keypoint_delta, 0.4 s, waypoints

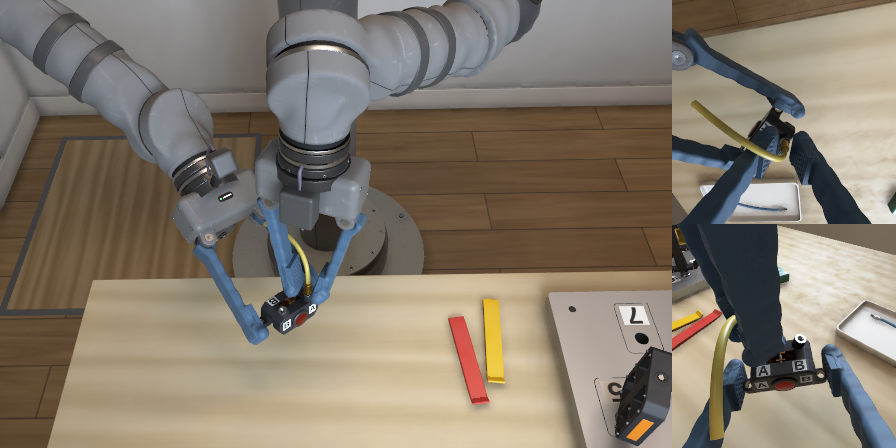R -65 612 365, 54 44 -72, -72 -19 -66, 72. L -39 572 373, -8 98 -19, 95 1 -32, 13. Camera 698, -1 78 62, 100 2 0

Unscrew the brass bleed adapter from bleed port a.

R500500500493498494507501507 L500500500477494479522506521
